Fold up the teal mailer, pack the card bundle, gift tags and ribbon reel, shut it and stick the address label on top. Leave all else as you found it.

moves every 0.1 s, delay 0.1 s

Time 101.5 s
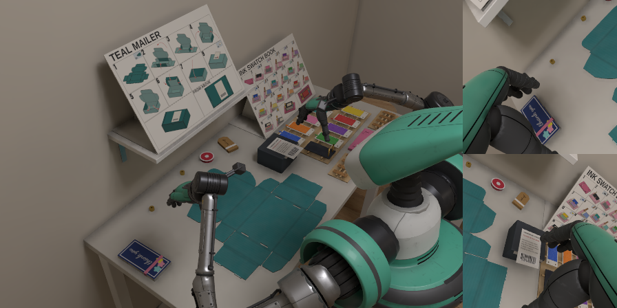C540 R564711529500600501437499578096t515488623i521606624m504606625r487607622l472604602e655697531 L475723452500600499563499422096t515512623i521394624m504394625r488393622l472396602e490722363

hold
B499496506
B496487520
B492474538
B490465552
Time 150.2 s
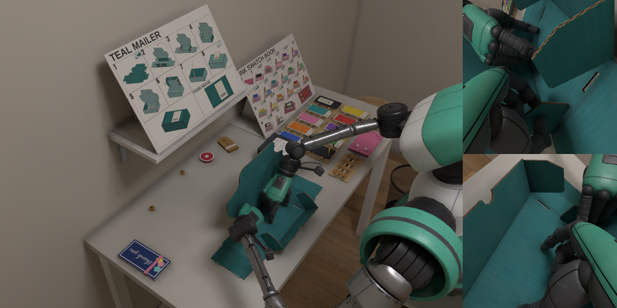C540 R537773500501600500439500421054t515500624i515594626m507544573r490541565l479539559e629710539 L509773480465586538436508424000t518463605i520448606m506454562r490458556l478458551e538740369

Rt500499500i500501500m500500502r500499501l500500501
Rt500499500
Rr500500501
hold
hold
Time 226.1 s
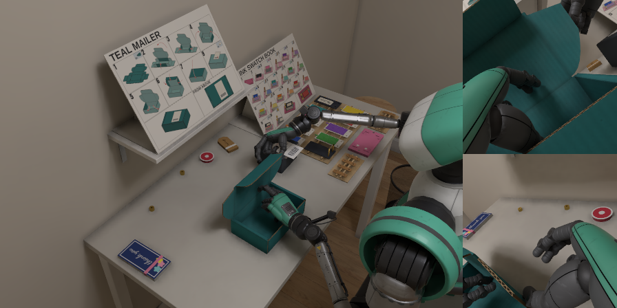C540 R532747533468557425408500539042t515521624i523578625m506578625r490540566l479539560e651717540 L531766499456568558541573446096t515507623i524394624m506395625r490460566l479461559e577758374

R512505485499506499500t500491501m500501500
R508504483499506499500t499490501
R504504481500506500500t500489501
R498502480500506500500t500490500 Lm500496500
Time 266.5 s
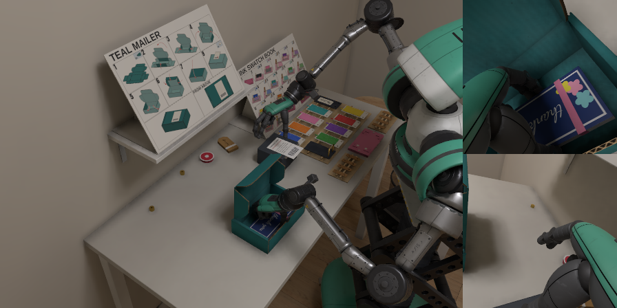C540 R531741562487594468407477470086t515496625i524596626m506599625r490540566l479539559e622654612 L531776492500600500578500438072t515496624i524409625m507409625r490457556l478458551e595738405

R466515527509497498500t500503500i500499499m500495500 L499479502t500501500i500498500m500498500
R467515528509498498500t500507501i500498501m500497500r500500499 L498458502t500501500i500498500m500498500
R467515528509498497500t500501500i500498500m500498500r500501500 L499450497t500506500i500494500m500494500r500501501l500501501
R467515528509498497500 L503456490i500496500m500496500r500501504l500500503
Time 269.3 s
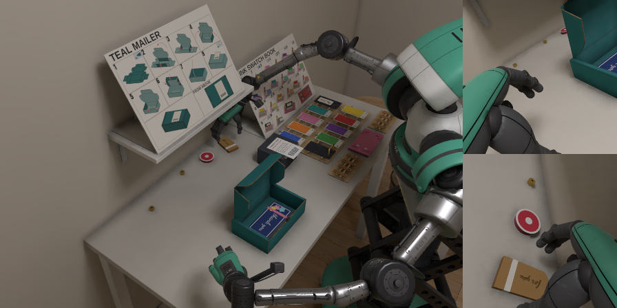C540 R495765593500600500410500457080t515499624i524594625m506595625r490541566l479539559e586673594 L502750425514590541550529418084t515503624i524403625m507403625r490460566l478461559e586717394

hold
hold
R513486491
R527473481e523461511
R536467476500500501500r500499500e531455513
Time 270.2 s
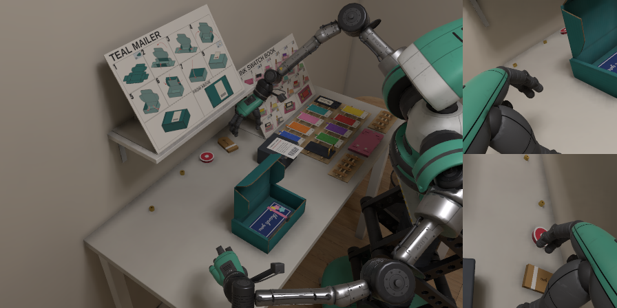C540 R517750580493600498410493457080t515499624i524594625m506595625r490540566l479539559e606651603 L502750425514590541550529418084t515503624i524403625m507403625r490460566l478461559e586717394

R549485480496500506500
R548485480496500506500
R547486480496500507500
R543488482497499506500
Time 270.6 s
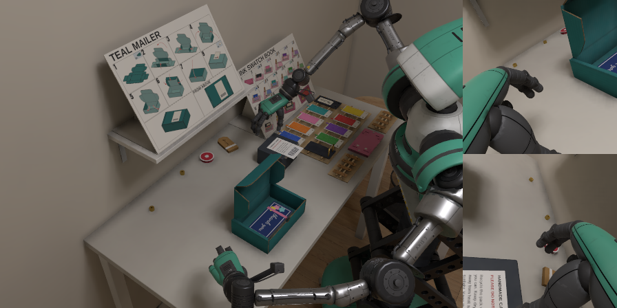C540 R539743571481598492412479458080t515499624i524594625m506595625r490540566l479539559e626648610 L502750425514590541550529418084t515503624i524403625m507403625r490460566l478461559e586717394

R536489485497499505500
R526492489498500503500
R518495492498500502500
R509498496
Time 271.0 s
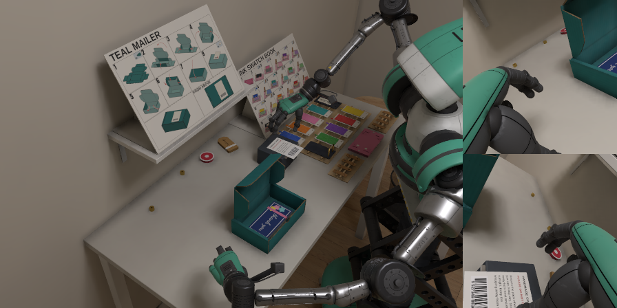C540 R548740567476597490413474459080t515499624i524594625m506595625r490540566l479539559e639649613 L502750425514590541550529418084t515503624i524403625m507403625r490460566l478461559e586717394

hold
hold
hold
R501500500
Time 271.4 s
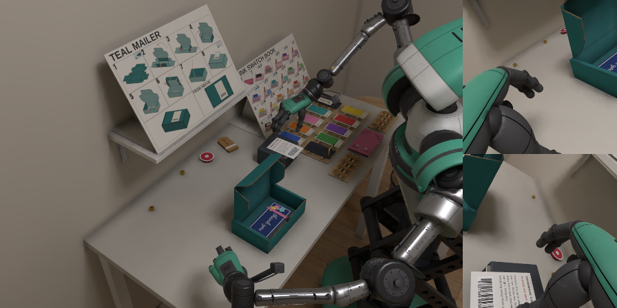C540 R549740566476597489413474458080t515499624i524594625m506595625r490540566l479539559e640649613 L502750425514590541550529418084t515503624i524403625m507403625r490460566l478461559e586717394

R500499500
R496497503500501502500
R490494508500503504500
R484490513501506507500e507512507
R478487519501509510500e509519510
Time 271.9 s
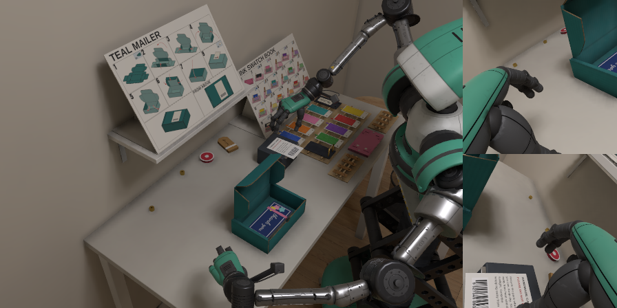C540 R546738568473596490413471461080t515499624i524594625m506595625r490540566l479539559e642651614 L502750425514590541550529418084t515503624i524403625m507403625r490460566l478461559e586717394

R475487526501511511500e510525512
R474488531502513510500e509530513
R475491533503514507500e507535513
R478497531503514504500e505540513
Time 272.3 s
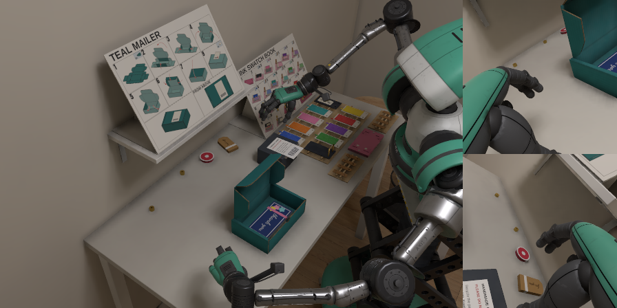C540 R535733580458591498412459475080t515499624i524594625m506595625r490540566l479539559e645663619 L502750425514590541550529418084t515503624i524403625m507403625r490460566l478461559e586717394

R482503527503513500500e501542511
R486510520503510495500e496544509 L500499500
R490516509502505490500e490544506
R494519496501499488500e485541503
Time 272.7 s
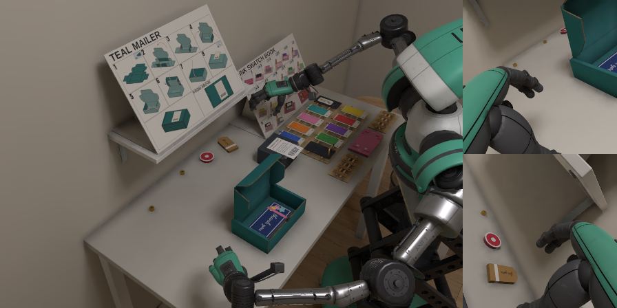C540 R528735591461592508408462488080t515499624i524594625m506595625r490540566l479539559e644680623 L502750425514590541550529418084t515503624i524403625m507403625r490460566l478461559e586717394

R497520485500494486500e484538501
R498516476499490486500e480534498
R500511470498486488500
R502510467497484489500
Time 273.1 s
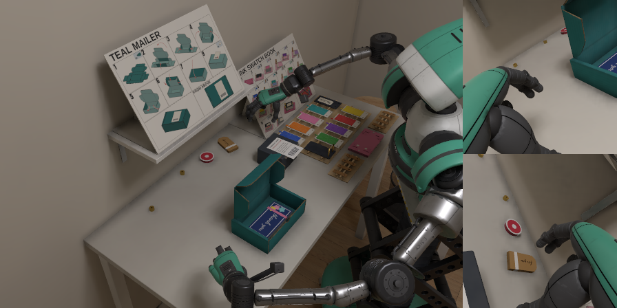C540 R527744582481598503404483477080t515499624i524594625m506595625r490540566l479539559e636695622 L502750425514590541550529418084t515503624i524403625m507403625r490460566l478461559e586718394

R502505469497484491500
R502502474498486494500
R502501481498490496500
R502500489499494498500
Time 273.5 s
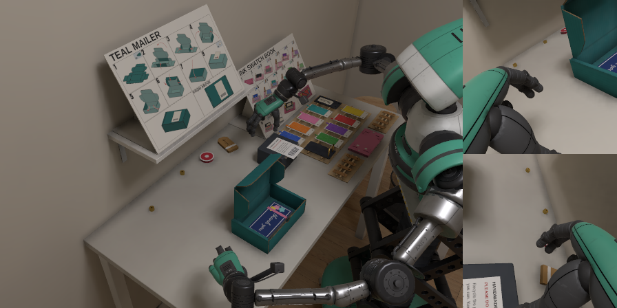C540 R528745571491600497409491460080t515499624i524594625m506595625r490540566l479539559e630702620 L502750425514590541550529418084t515503624i524403625m507403625r490460566l478461559e586718394

R501499496
hold
hold
R485506510500500499500t500503500i500496500m500497500e490506496
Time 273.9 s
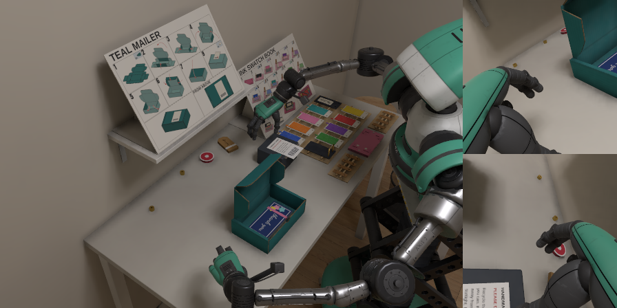C540 R529745570492600497410491457080t515499624i524594625m506595625r490540566l479539559e629703620 L502750425514590541550529418084t515503624i524403625m507403625r490460566l478461559e586718394

R470513520501500498500t500504501i500497501m500498500e478515491
R462516524501500498500t500515501i500492501m500493500r500501498l500500498
R462517524501500498500t499500500i500499500m500499500r500501500l500499500
R462515524501500498500t500509500i500495500m500495500r500500499l500500499
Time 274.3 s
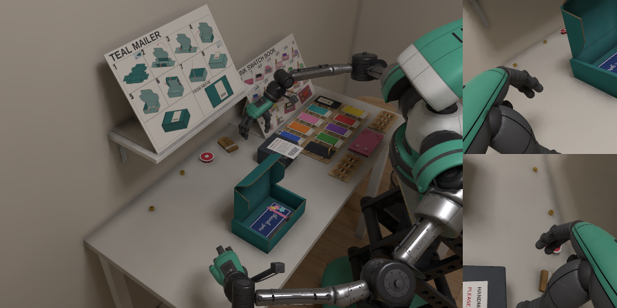C540 R517750577495600497410494457067t515507625i524589626m506590625r490540565l479539559e619710615 L502750425514590540550529418084t515503624i524403625m507403625r490460566l478461559e586718394

R464516524501500498500t500495499i500503499m500501500r500500501l500500501
R464516524502500498500t500497499
R465517523
R472523518502501499500i500501500
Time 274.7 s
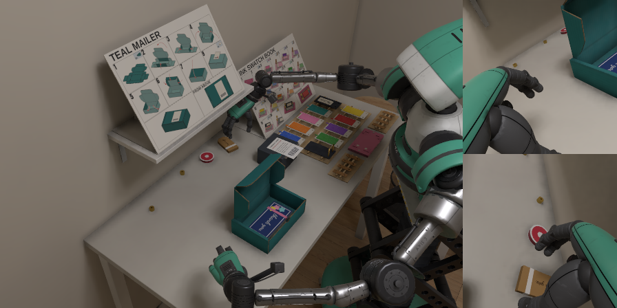C540 R502757588499600498410498456070t515505625i524590625m506590625r490540566l479539559e605714606 L502750425514590540550529418084t515503624i524403625m507403625r490460566l478461559e586718394

R481528512
R490520506
hold
R500500501
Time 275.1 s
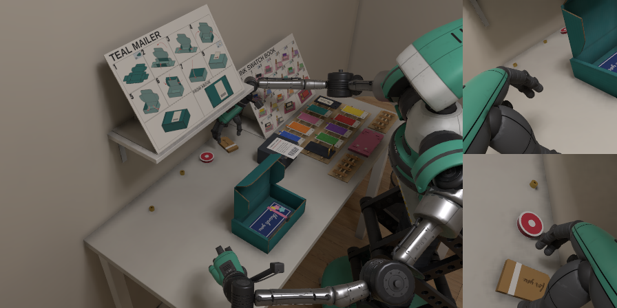C540 R495766592500600499410500457072t515504624i524591625m506590625r490540566l479539559e599716601 L502750425514590540550529418084t515503624i524403625m507403625r490460566l478461559e586718394

hold
hold
hold
R499510503t500504500i500495500m500495500
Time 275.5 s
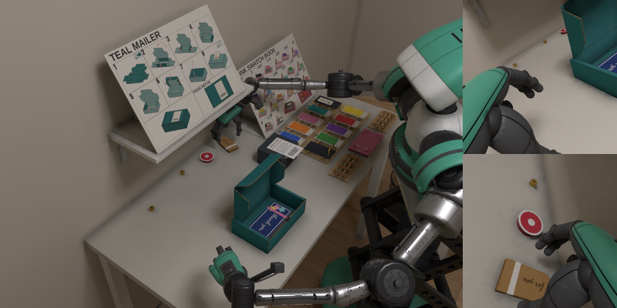C540 R495766592500600500410500457072t515503624i524590625m506590625r490540566l479539559e600716602 L502750425514590541550529418084t515503624i524403625m507403625r490460566l478461559e586718394

R499520505t500510500m500496499r500500499
R499524503t500503500i500498500m500498500r499500500
R500519501501500500500t500506500i500496500m500497500r499500500
R500514500t500498500i500499500m500499500r500500501
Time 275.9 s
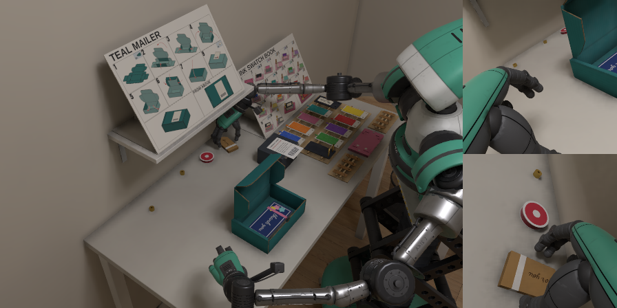C540 R495774593500600500410500457062t515509624i524586625m506587625r490540566l479539559e599718599 L502750425514590541550529418084t515503624i524403625m507403625r490460566l478461559e586718394

R501510500m500499500
R500505500i500501500
hold
Rt500498500
